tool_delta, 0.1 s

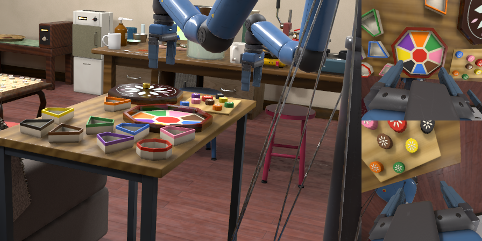R 278 393 1990, 0 100 0, 50 0 87, 94. L -46 287 1766, 0 100 0, 50 0 87, 94. Base. Camera 480, 1 26 97, 100 -5 0

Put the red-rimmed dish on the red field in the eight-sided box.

R500500501 L499498502500500500460
